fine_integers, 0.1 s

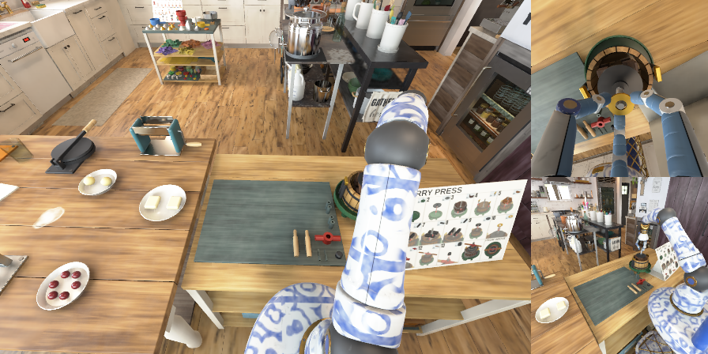R 594 -233 228, 3 -2 -100, -80 -59 -1, 30, tips 0 -22 146, 22 13 146, -19 11 146. Base. Camera 19 153 795, 68 1 -74, 2 -100 0
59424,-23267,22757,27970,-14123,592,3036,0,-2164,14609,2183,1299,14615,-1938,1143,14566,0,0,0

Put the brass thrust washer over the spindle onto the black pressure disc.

59320,-23226,22524,27972,-14123,588,1546,100,-1464,14309,682,399,13915,-1138,1043,14266,-1,1,0
